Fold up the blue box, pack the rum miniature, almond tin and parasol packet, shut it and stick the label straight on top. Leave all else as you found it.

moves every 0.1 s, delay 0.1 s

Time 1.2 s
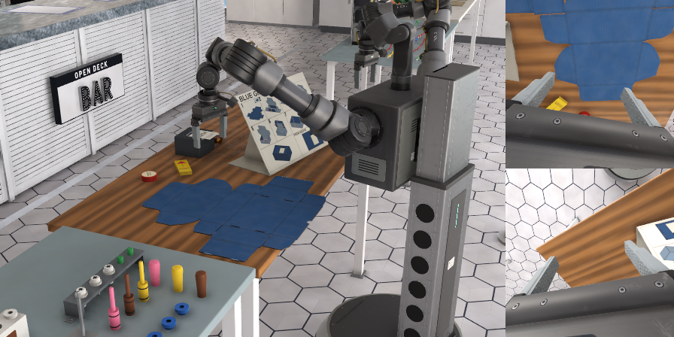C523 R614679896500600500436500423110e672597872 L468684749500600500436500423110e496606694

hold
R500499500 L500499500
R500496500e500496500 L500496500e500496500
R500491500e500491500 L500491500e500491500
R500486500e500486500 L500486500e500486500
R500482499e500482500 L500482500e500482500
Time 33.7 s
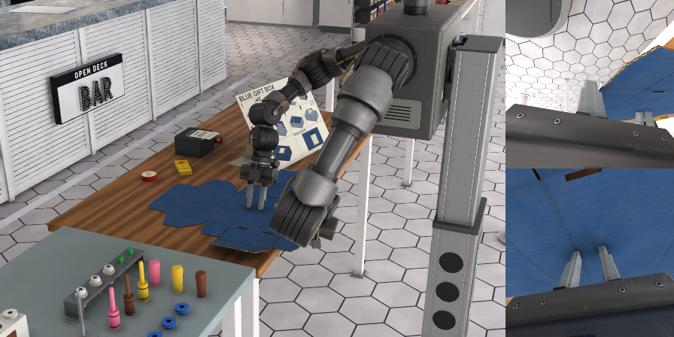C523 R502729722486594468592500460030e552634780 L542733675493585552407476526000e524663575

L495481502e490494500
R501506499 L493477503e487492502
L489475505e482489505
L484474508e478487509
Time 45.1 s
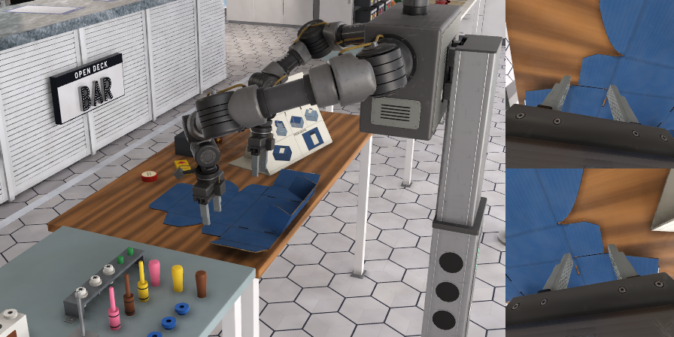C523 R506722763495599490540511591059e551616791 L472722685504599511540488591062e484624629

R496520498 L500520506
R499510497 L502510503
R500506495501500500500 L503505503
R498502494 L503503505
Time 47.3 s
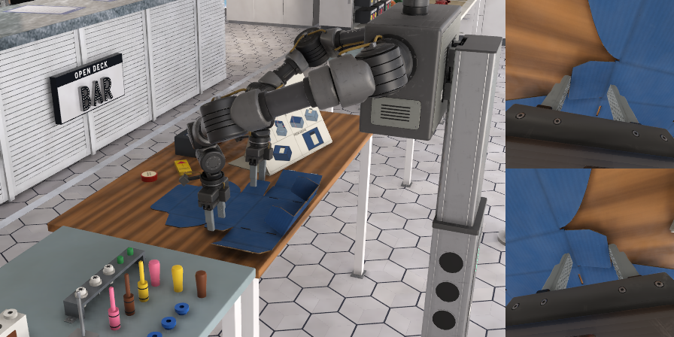C523 R505723759496599489540511591061e551616790 L474723688504599511539488591062e484624629

R494485486 L506485515
R494487484497500501500 L507487516
R493489484 L507489516
R495494487 L506493514503501499500
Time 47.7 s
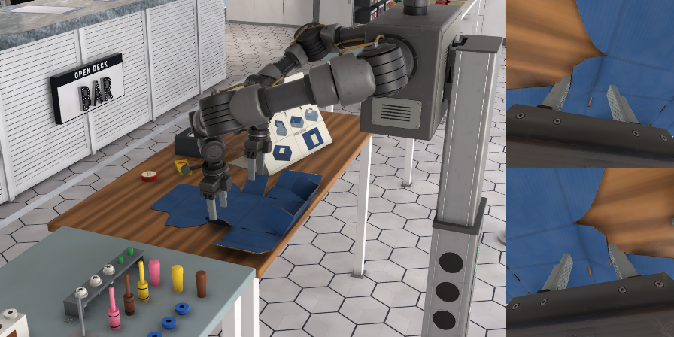C523 R503716754494599488540514591061e550612790 L476716692505599512539487591061e483621631

R500503499496499501500 L501503502504501498500
R506513512494499502497e513507515 L495513488506500497497
R508519520491500503500 L491519481509500496500
R507518519489500505500 L491519481511500495496
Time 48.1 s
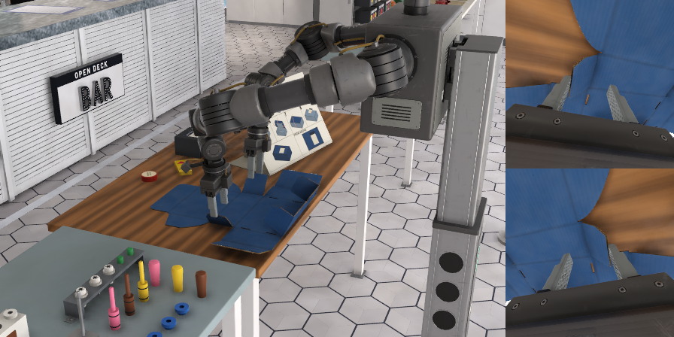C523 R504718756493598483539518590058e554614794 L475718691507598517539482590059e483623624

R506516517489500505500 L491516484511500495500
R505512514491500504500 L494512487509500496500
R503506507494500503500 L497506494506500498500
hold
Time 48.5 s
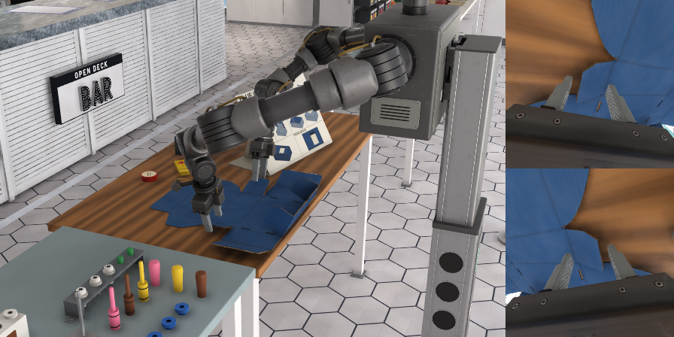C523 R506724763487594470537533587057e562619801 L472724685514594530537467587056e484628614

hold
hold
R499504499488501505497 L501503501512500495497
R498506497477501509500 L502504503523500490500
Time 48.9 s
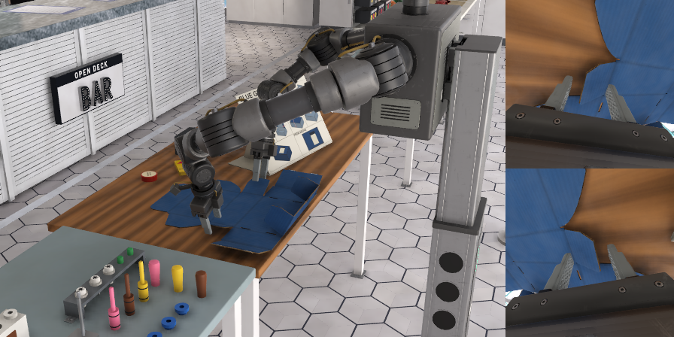C523 R506724762486593467537536586057e564621802 L472724685515593533537464586056e485629612

R497503491480500508500 L504502507520500492500
R493495483490500505500 L506495516511500496500
R491486480498500501500 L508486520502500500500
R492480481504500498500 L508480520496500502500
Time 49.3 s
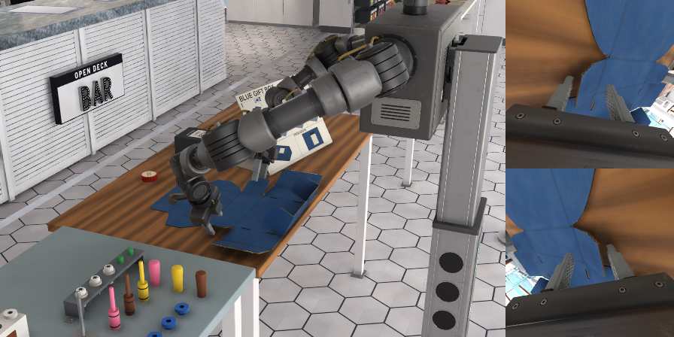C523 R504724758477582447533557575054e568626804 L474724689523582553533442575053e487633608

R490478477510500496500 L510478523490500504500e490481522
R489482473513500495497 L512482526487500505500e491481534
R490491474510500496500 L512491524490500504500e495489533
R492500477 L512500522495500502494
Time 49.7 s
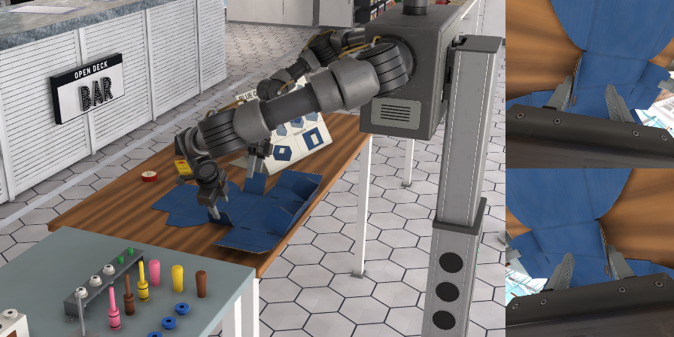C523 R500716748482589459536545582055e558619798 L478716699518589541536455582054e484626619

R493508478498500501495 L511509520501500499500
R493513480494500503492 L510513520506500498490
R494517485494500502500 L507518514506500498500
R496519490496500501496 L505519509504500498496
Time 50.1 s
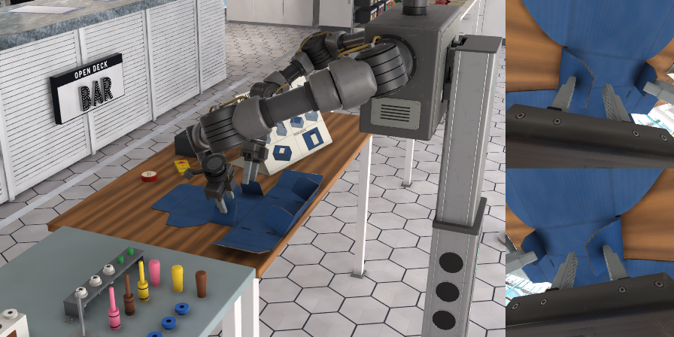C523 R497720740481588456535548581044e556624793 L483719707519588544535452581044e486631624

R498518495 L502518505502500499500
R500515498 L501515502
R501509500 L500509500
R501502501500500500507 L499502498500500500507
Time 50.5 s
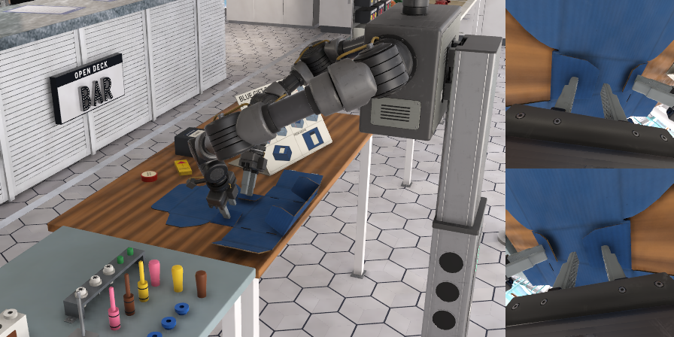C523 R496726738481587454535550579039e556628790 L484726709520587546535450579039e488635626

R503491506500500500500 L497490493
R506479514501500500511e505480518 L494478486499500500511
R511476527504500499500 L489476474496500502500
R516478532507500498497 L486482467493501502490
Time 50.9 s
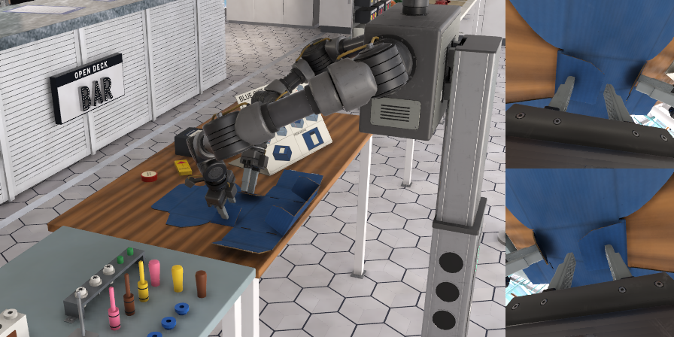C523 R497720742480587455535549580050e558622796 L482720706520587545535451580050e485630620

R520469523513501502500 L488495471490504495500
R521458507518502507497 L491504483488507487480
R525466494519502509500 L494507491488508484500
R530480488519503508500 L495507492489508484500e512493570
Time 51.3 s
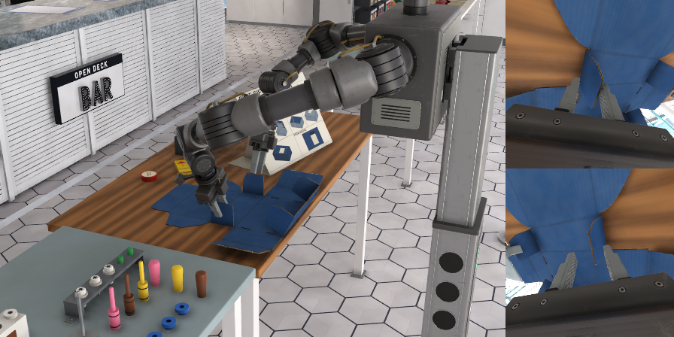C523 R506707749475593474535533588045e562610804 L477719695531590530536459584030e485625631

R534489485519504507500 L495504494492507488487
R534491484518504507500 L494499497497504494500
R534493483518504507500 L498500498502501497500
R535498481517504507500 L499501497504500498490
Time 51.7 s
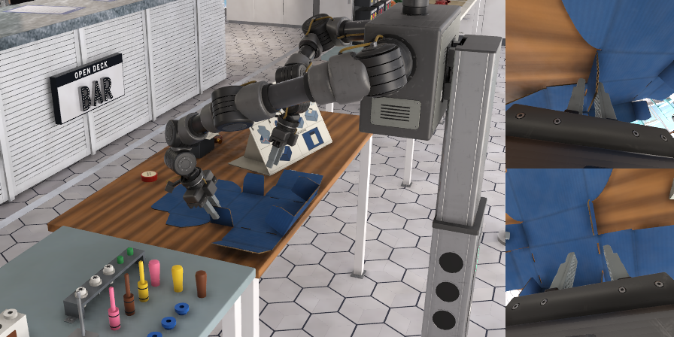C523 R520702744464593500537514592045e552608795 L475720693546586520537461584017e489625649

R537510479514503506500e450504416 L499502496506500498500
R534519482510502504500e457505411 L499502497506500498495
R520514491506501502500e475503439 L500501499
L502502499501500501500
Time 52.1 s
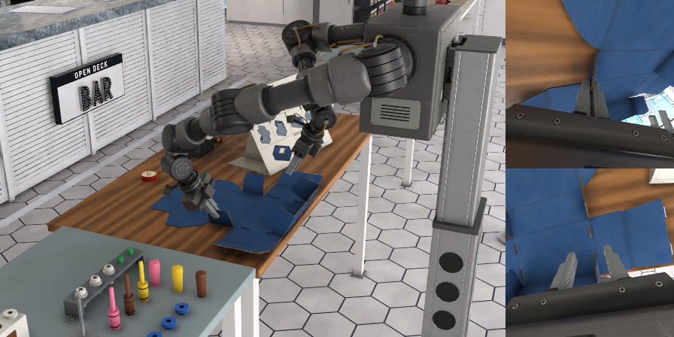C523 R534706736457589518539501592045e536610765 L475720692549583527535453581002e489626646

R501501501 L505500499503500507500
L506498499507500512500e487504438
L505495496509500517500e492509429
R500500498 L506495494511501519500
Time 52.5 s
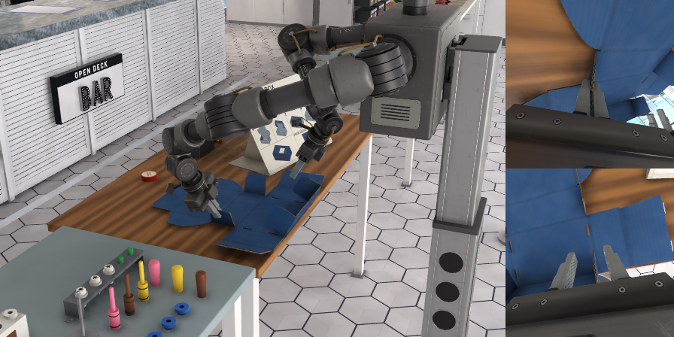C523 R534707736457588519540500592045e536609764 L477720692539586532541452578003e485627625

L507495494512501521500
L508495495512501522500
L509496495512502522500
L510498495512502522500
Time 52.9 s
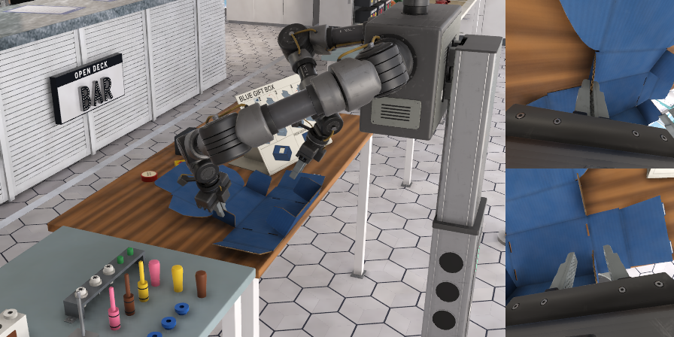C523 R535707736457589519540500592045e536610764 L480717690514587547555454570003e487631601

L510499495511502522500
L511501494511502522500
L511503495510503521500
L512504495510503521500
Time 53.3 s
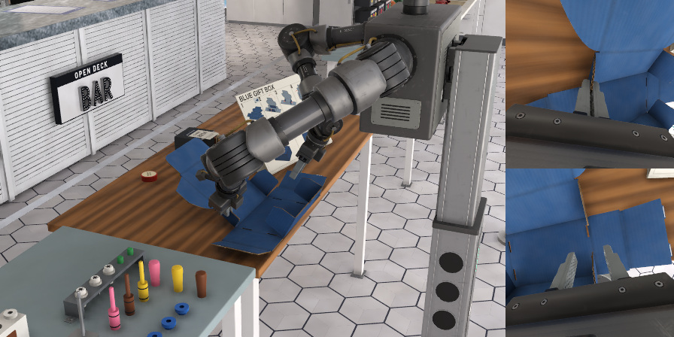C523 R534707736457589519540500592045e536610764 L483716687490578561569461561002e495637585

R500511500500500500507 L512505495509503521500
R500531500 L511507495509503521500
R500545501500500500513 L511508495509503521500
R499546501e519541517 L510509496508503520500
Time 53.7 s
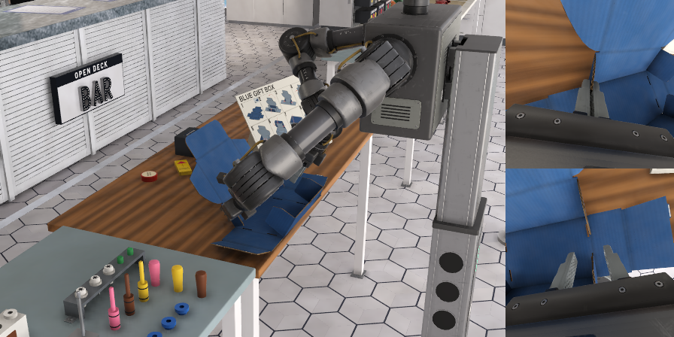C523 R535715736458589519540499592052e539619767 L488716685470561574581475553002e506647576

R498536501e520535518 L509510496507502521500
R498522502e516522516 L508511497507502521500
R493510504e512510516 L506510498505502517500
R485508508e512508517 L501508499501501509500
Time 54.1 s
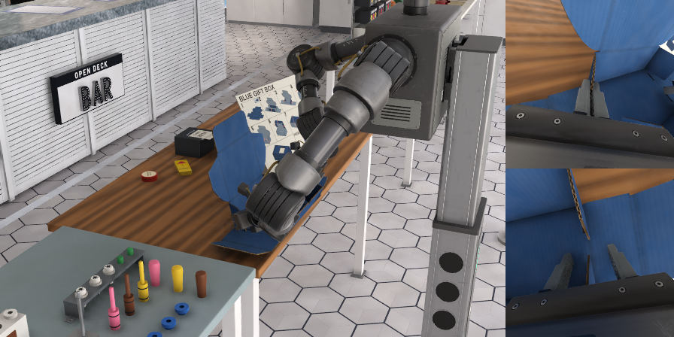C523 R534726736458589518540500592058e546628774 L492718683458539582587493548003e516657575

R477507511e512507518
R473507513e510504514
R479507510501501503460
R488506506501500503460 L498505501
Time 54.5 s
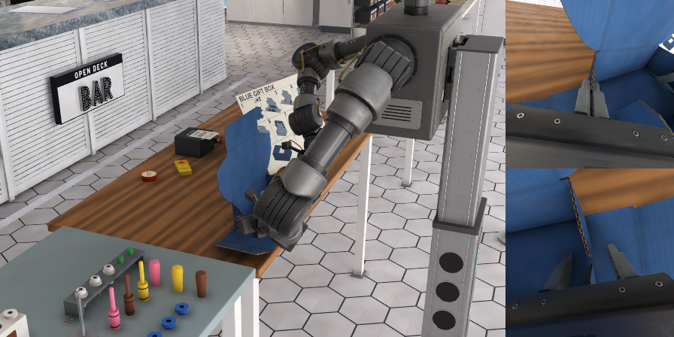C523 R526727740460590518540500592058e549627781 L492718683457536583588496548002e516657575

R495504502502500503460
R495504503502500503460
R496505502501500503460
R496505503501501503473
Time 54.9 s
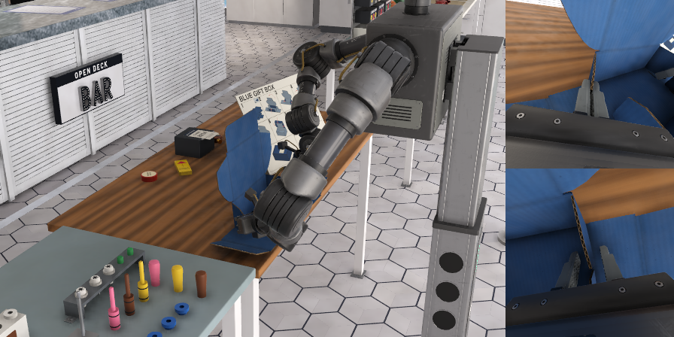C523 R525727740459590517539500592020e549627781 L492718683456536583588496548002e516657575

hold
hold
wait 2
L499505501498500500518
hold
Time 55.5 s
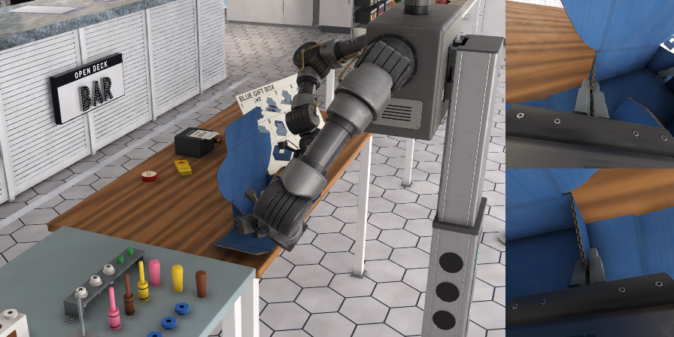C523 R525727740459590518540500592003e549628781 L492718683456536583588496548002e516657575

hold
hold
R496505502 L502499504498499494500
L508496510497497483500
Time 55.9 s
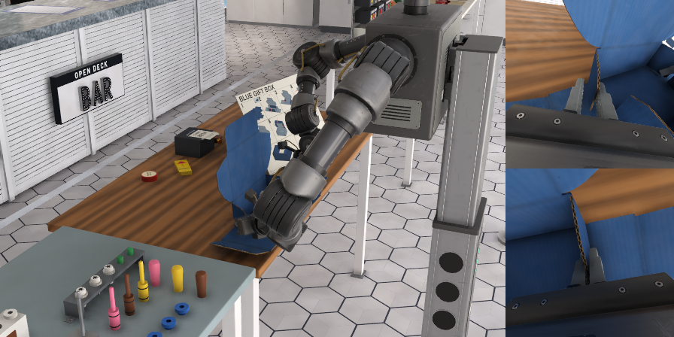C523 R525727740459590518540500592003e549627781 L492720683457538582588497548020e516657576

L512494514496496475504e482486504
L514493515496496473500e478484507
L514493515495496473504
L515493515495496473500
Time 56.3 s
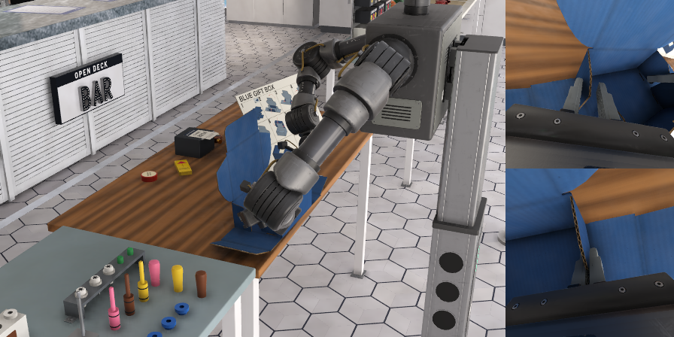C523 R525727740459590518540500592003e549628781 L498717688468555577579470554026e508651578

L510487502496496477492
L500477480496498485500
L491475462496500490486
L485480454495500490500
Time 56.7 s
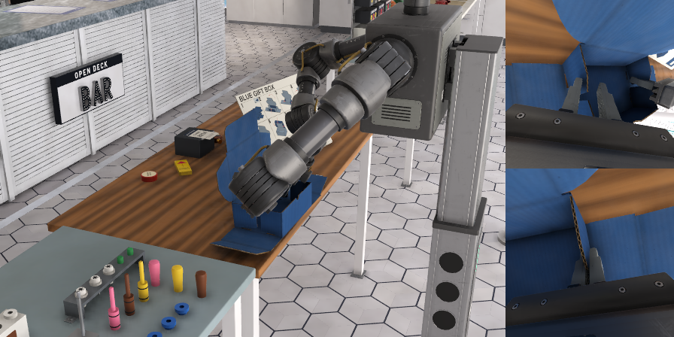C523 R525727740459590518540500592003e549628781 L500709685481566572566454559026e502640573

L482489452494500486482
L478496451492501483500
L476502450491501480493
L476506450492501479500e496472489
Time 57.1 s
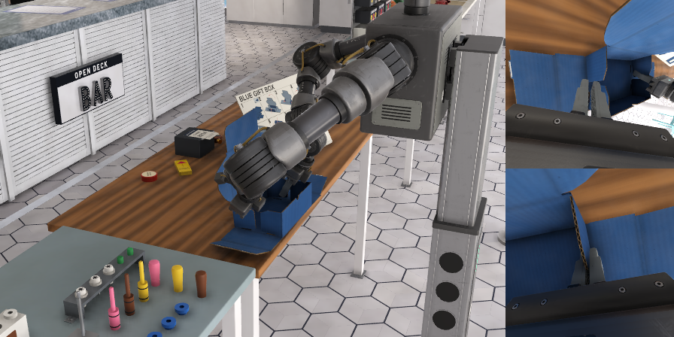C523 R525727740459590518540500592003e549628781 L493705665496575566556447564000e501625562

L477512453494501478500
L479521458497501477500
L484531468499501479500
L490541481500501486500
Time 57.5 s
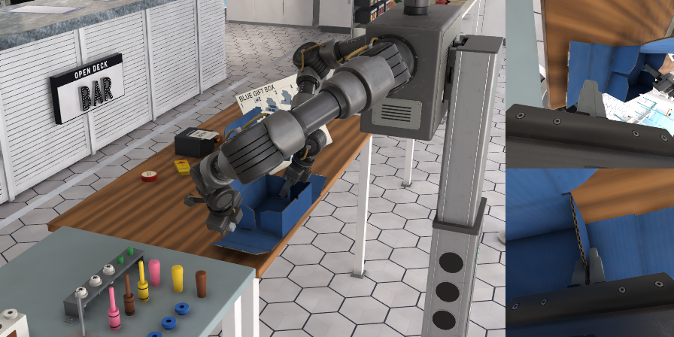C523 R525727740459590518540500592003e549628781 L484712646521577560538437567000e499622564

L496540495500501493500
L501531505
L507519516
L512511527
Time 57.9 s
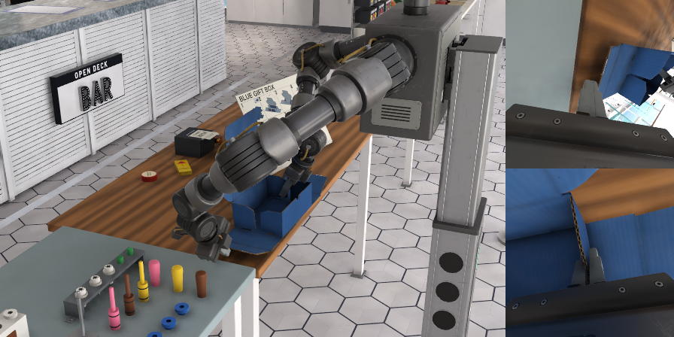C523 R525727740459590518540500592003e549628781 L484726644529574560533433567000e497630572

L514496531502500502500
L511478527507500505500
L508467522510500509525
L508468520509500512500
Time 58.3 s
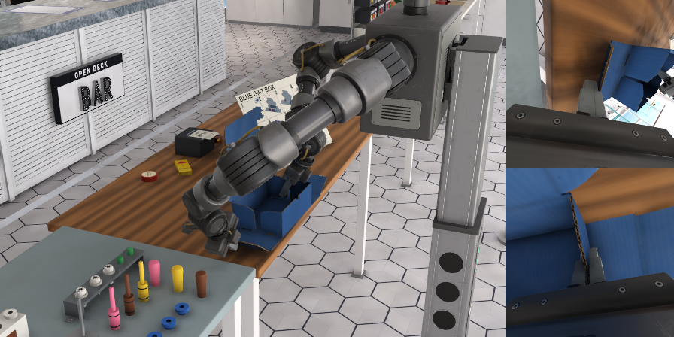C523 R525727740459590518540500592003e549627781 L489722655525572565536431563000e499630569

L507471523508500513540
L507476524507500512540
L507482525506500510540e501498498
L508488527504501508533e497502506
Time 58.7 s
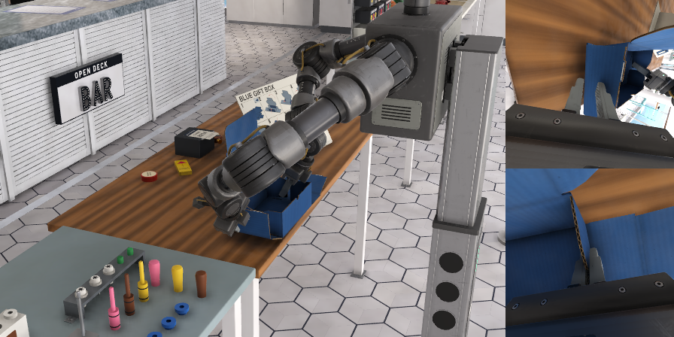C523 R525727740459590517540500592003e549627781 L492710664513568572548432556036e501628565

L511493532503501505527
L515498537
L517503539
L517507537
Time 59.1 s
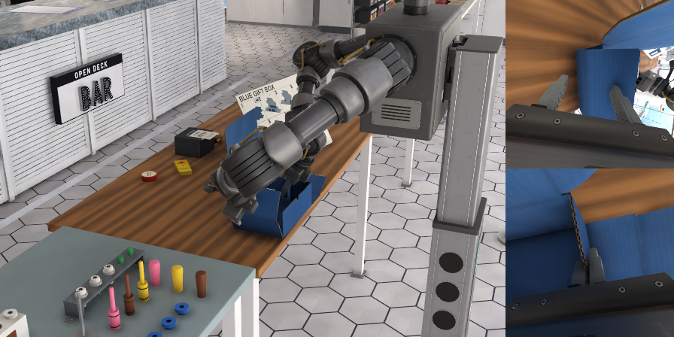C523 R525727740459590517539500592003e549627781 L497707678509566575553433553070e499633572

L518508529498499501500
L521508518494498503500
L519507509490497504497
L510508506486495506500
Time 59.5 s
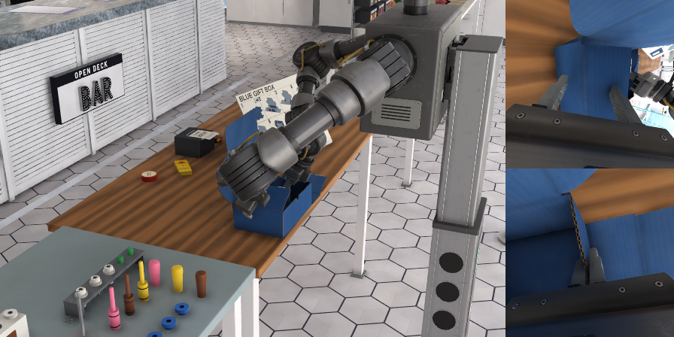C523 R525727740459590517539500592003e549627781 L506710688506570571553437557070e497639581

L502509505484494507493
L498510504483494508500e485498536
L496510502483493508493e484496543
L495511501482493508500
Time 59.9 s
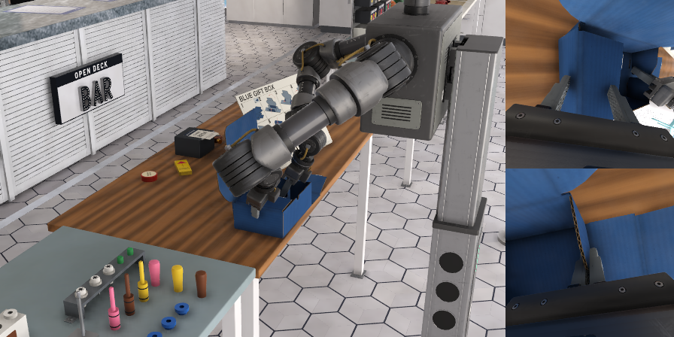C523 R525727740459590517540500592003e549627781 L507713689493584554553457573060e492638594

L495513500482493508488
L494513499482493509500
L495513500482493508490
L494514498482493508500e501497565
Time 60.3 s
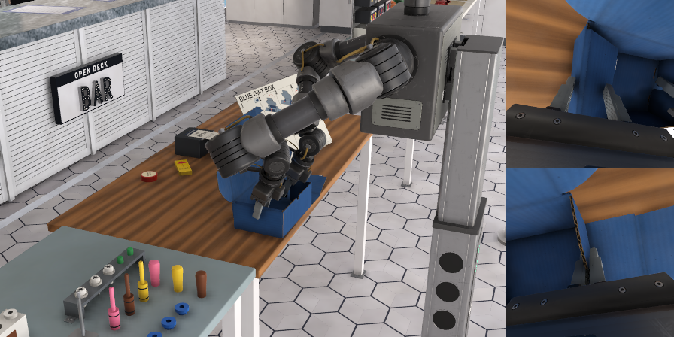C523 R525727740459590518540500592003e549628781 L506717688477592531548483586043e489637618

L495518499487495506495e505497552
L495524499493498503500e503499525
R497505501 L496524498498500500490e501501505
L495515495
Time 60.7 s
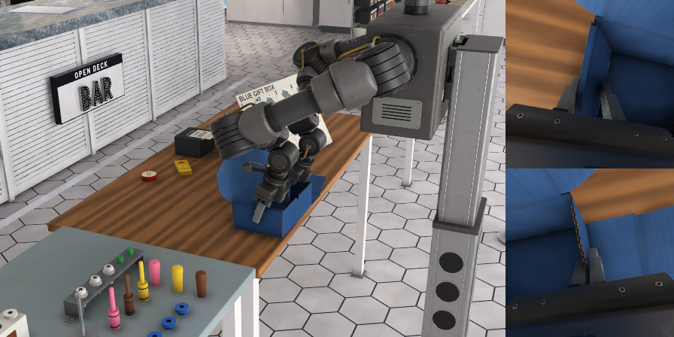C523 R525727740459590518540500592003e549627781 L505723688468594515544501590031e490636632

L497507495500500499490
L496503494500500499490
L497501496500500499491
hold
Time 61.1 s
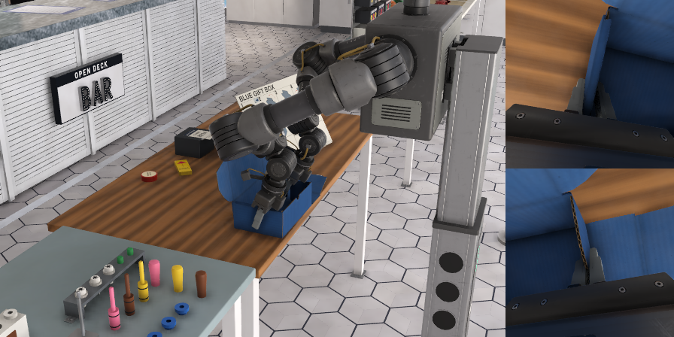C523 R525727740459590518540500592002e549628781 L504726686469594515544500590013e489636629

L498500499500500500496
L498500499
L498503499
L498509499
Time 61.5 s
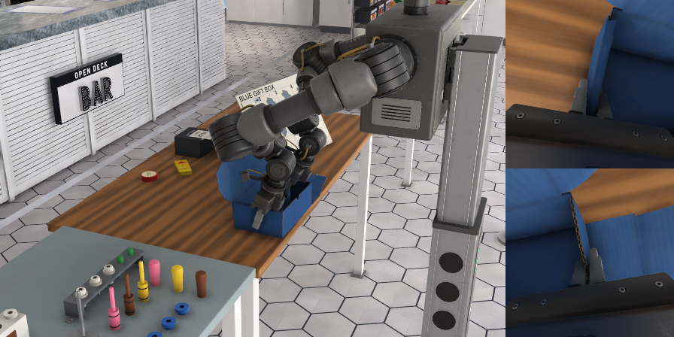C523 R525727740459590518540500592002e549627781 L503726685469594515544500590010e489636628

L498515499
L498520499
L498521499
L498519500
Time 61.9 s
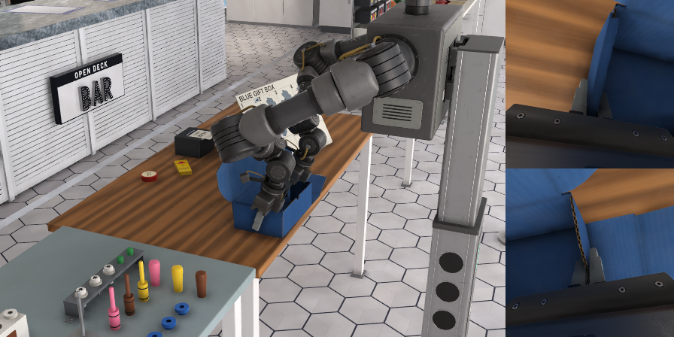C523 R525727740459590518540500592002e549627781 L504727685470594514543500590009e490637628

L497518500
hold
hold
L496517501502500504504
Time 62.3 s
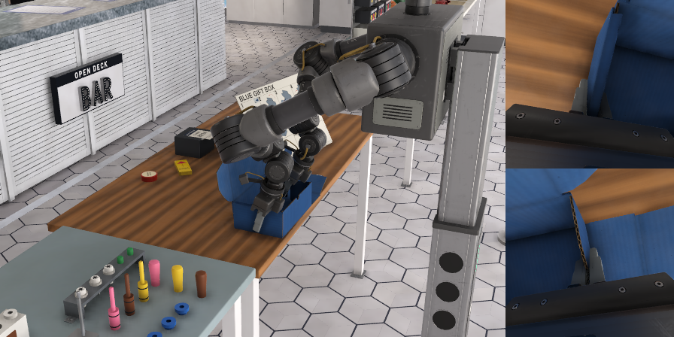C523 R525727740459590518540500592002e549627781 L504728685472595513543500590009e490637628

hold
hold
L495517501502500505500
hold
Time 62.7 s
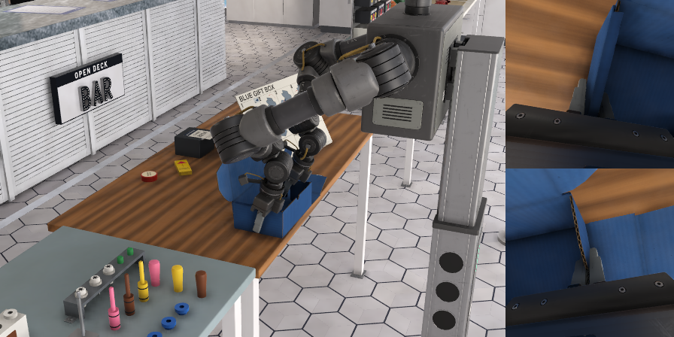C523 R525727740459590518540500592003e549627781 L504728685474596513543499590013e490637628

hold
hold
hold
R497505501502500503521
hold
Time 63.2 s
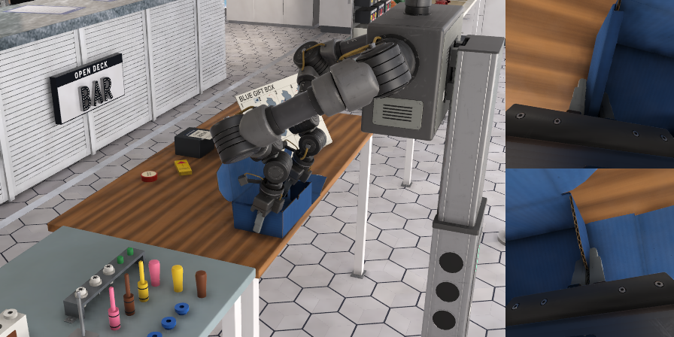C523 R525727740459590518540500592003e549627781 L504728685475596513543499590013e489637628

hold
hold
R497505501501500502500
hold
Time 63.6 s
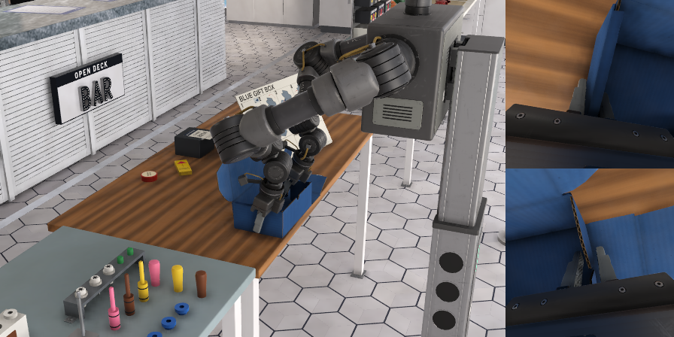C523 R525727740459590518540500592024e549627781 L504728685475596513543499590013e489637628

R500492499501501502504 L494513501
R504468497502502502500e489488490 L494505501
R508451497499501503497e488475496 L494502501
R512450502495500503500
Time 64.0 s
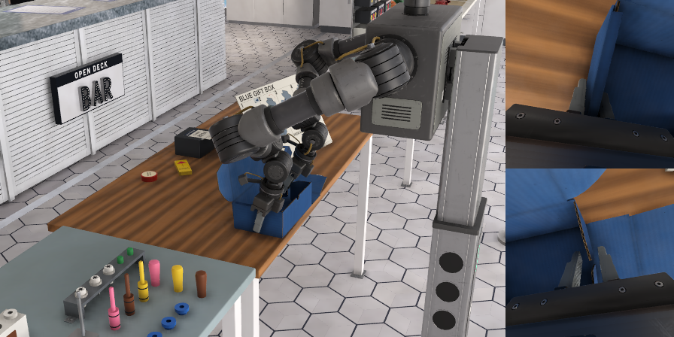C523 R527715739458589518541501591025e546622780 L504728685473595514544499590013e489637628

R517465511490497503489e521474543 L496504500501500505486
R518480517487495503500e550488571
R517491520485494502500e580504582
R517494524484493502494e600507579
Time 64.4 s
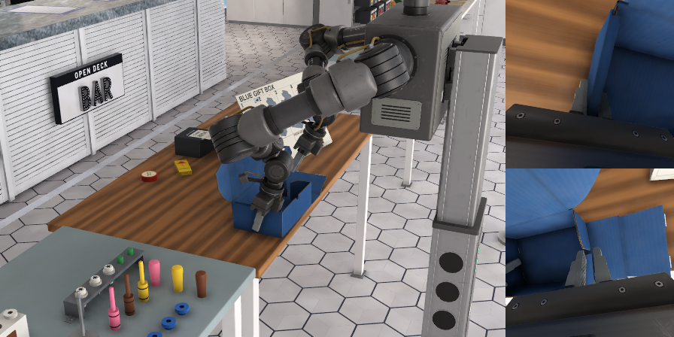C523 R534705745455589501536518592014e564617804 L504727685471595514543500590009e489637628

R517496533480492501500e612498569
R517498543477492500494e609490551
R516501551475493499500e592483534
R516507552475494496500
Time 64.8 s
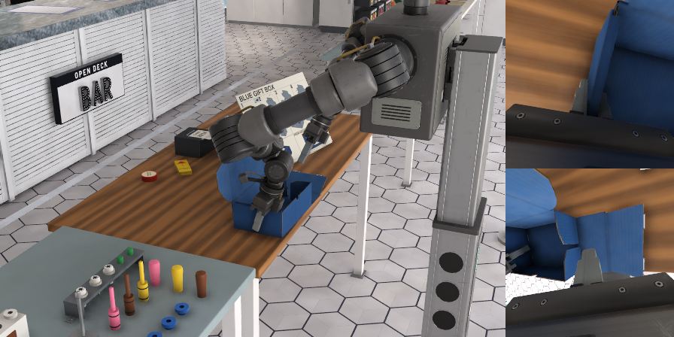C523 R542705762457585470528544585000e605614826 L504727685472595514544500590009e489637628

R517518549476496492500
R516530541478498489500
R512542527483499491500
R506547513489499494500
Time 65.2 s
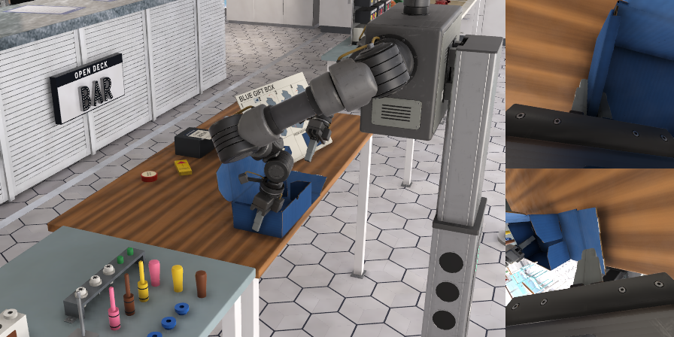C523 R548716779468576444531565570000e613616827 L504727685471595514544500590009e489637628

R501540501495499496500
R495525490
R488510478
R484499470501501502500
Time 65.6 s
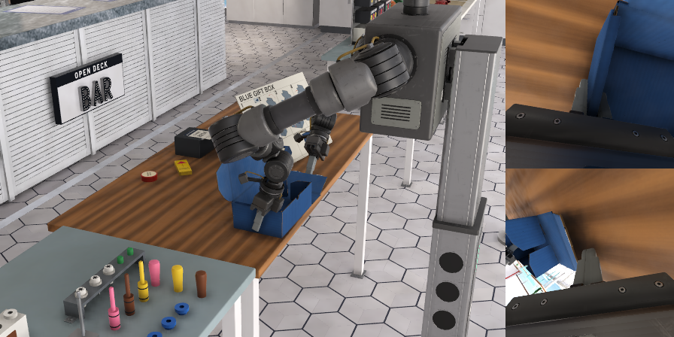C523 R547728775471574440533567567000e606625823 L504727685472595514544500590009e489637628

R485482471500500507500e500496501
R488469476500500512525e511489506
R489466479503500514500
R487469480505500515540
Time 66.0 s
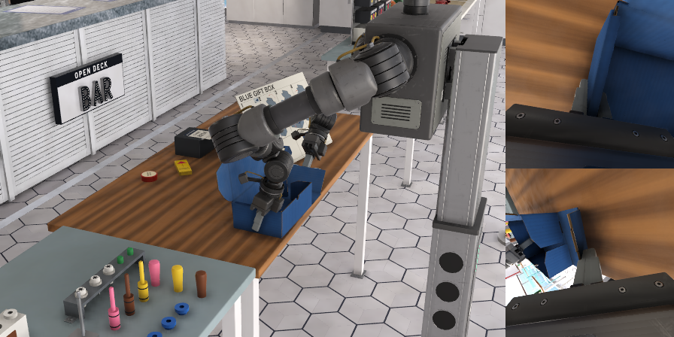C523 R542718766461571441524569568011e609622824 L503727685471595514544500590009e489637628

R486475480505499513534
R486479480505499511536
R485484477504500509500
R484490473503500507515
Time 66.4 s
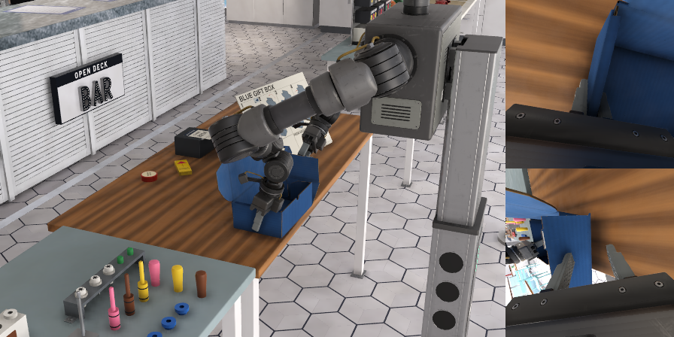C523 R536708757450568446512567573061e610621824 L503727685472595514544500590009e489637628

R481497467
R479501463
R481505463500500500500e468514486
R485508466501500500500
